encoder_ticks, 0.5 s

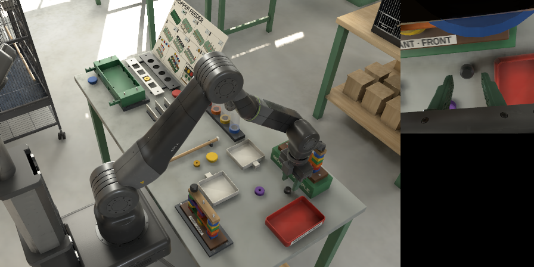R joints 8 52 74 0 55 -9, 617 -145 57, 0 1 -100, 1 -100 -1, 42. Torso joints 464. Base. Camera -89 -707 1143, 37 60 -71, 86 -51 1
2141,2635,2886,2052,2672,1944,42,464,0,0,2048

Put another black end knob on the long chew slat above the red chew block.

2140,2641,2887,2051,2665,1938,42,464,0,0,2048
